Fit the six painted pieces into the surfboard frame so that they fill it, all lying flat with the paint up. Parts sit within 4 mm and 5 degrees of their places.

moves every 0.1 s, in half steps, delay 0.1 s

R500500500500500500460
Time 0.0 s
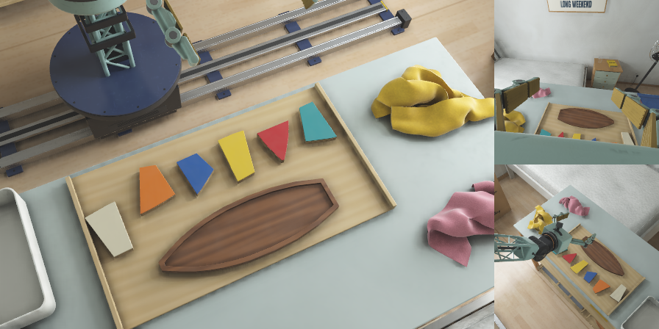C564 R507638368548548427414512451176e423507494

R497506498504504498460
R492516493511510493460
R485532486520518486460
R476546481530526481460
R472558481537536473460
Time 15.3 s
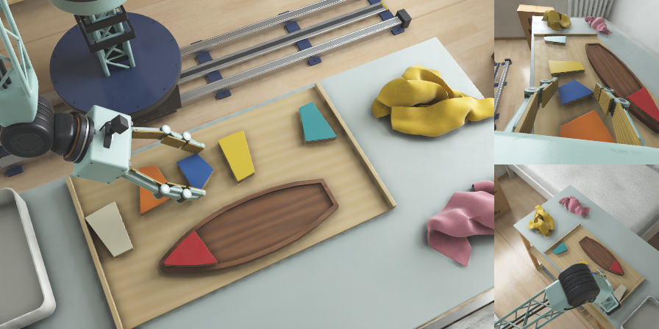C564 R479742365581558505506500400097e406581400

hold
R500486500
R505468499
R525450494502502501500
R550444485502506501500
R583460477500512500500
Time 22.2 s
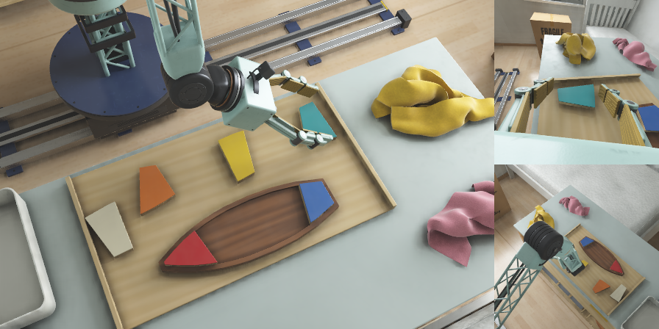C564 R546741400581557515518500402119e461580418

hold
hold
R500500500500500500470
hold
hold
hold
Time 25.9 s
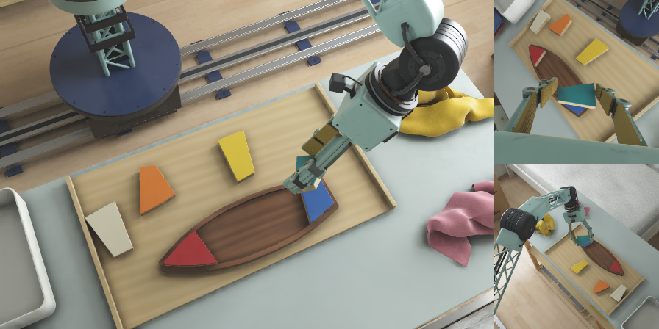C564 R534721357450586488528529592101e502599439

R488514461521446554500
R488522461523454551500
R488530465522462545500
R490542473515472537500
R492550482510480527500
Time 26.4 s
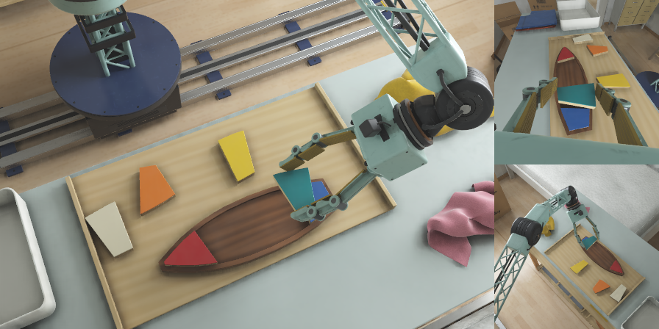C564 R531725347427566481481508598101e510626436

R495546488504488516500
R498534496
R500520500
R500510500
hold
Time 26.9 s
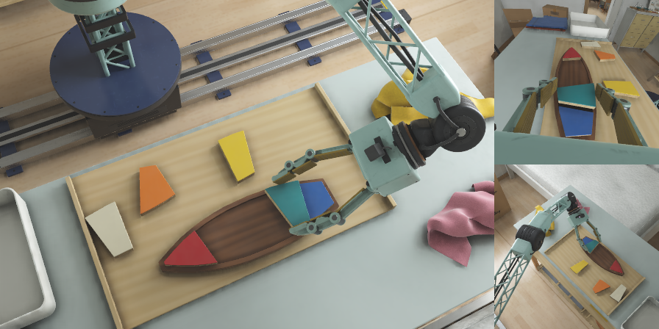C564 R530735344421557476471500596101e514644436

hold
hold
R500502500501502498500
R500504500
R500508500
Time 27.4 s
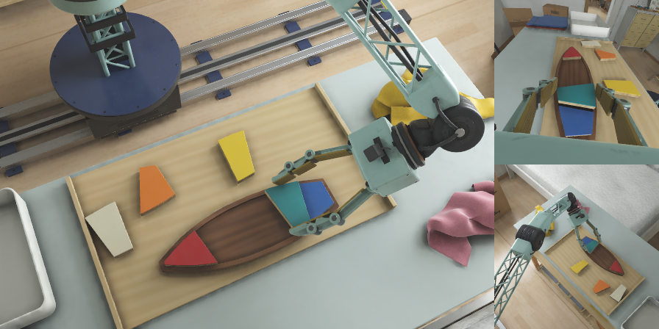C564 R530735344422558477472500596101e513644435

R500510500
R500510500
R500510500
R500510500
R502510501
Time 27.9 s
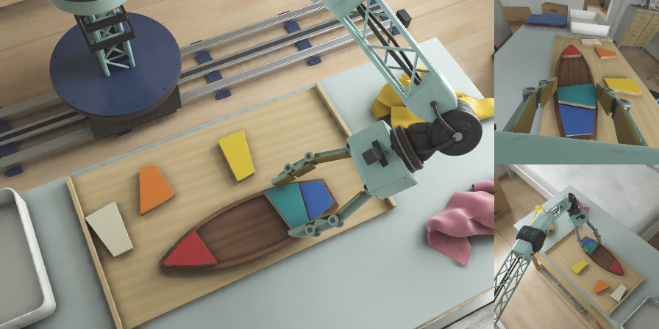C564 R530738344421558478472500596101e514646435

R503508502
R503506502
R503504502
hold
R502502501
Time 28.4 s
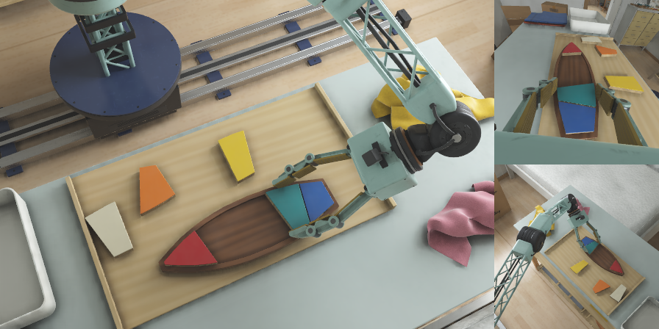C564 R531740345421558477472500596101e514648436

hold
hold
R500502500500500500514
R500502500500500500511
hold
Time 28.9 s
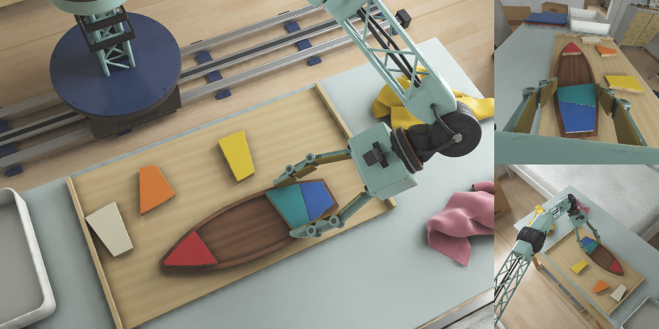C564 R531740345421557477472500596101e514649436

hold
hold
hold
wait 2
R498486499
R496470500
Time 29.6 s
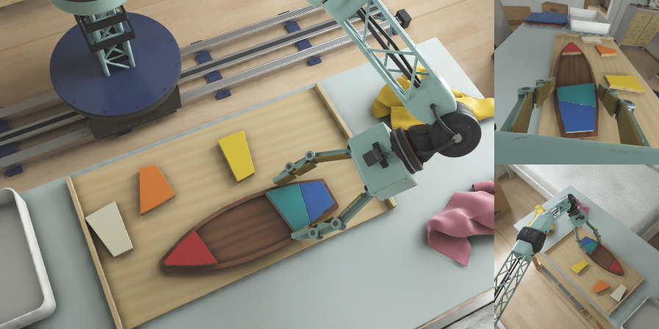C564 R531740345421557477472500596112e514648436

R476458505
R455454509501498498500
R437464512501494498500
R430482517502492497500
R424496518502492497500
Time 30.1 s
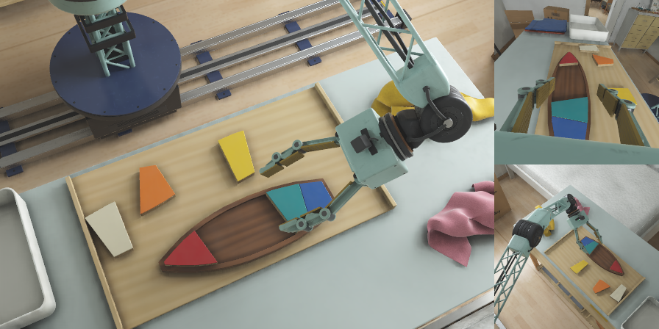C564 R522731346422557474469501595112e511626436

R414496519502492497500
R403498522504490498500
R392498522504490498500
R386498524504488498500
R386498524504488498500
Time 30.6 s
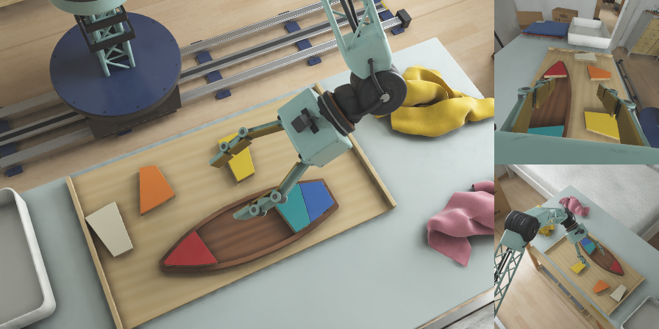C564 R497730351426557465458501591112e500597438

R388498525504490498500
R397502521504492498500
R407502520503492499500
R425510516504496500500
R445522511504498500500
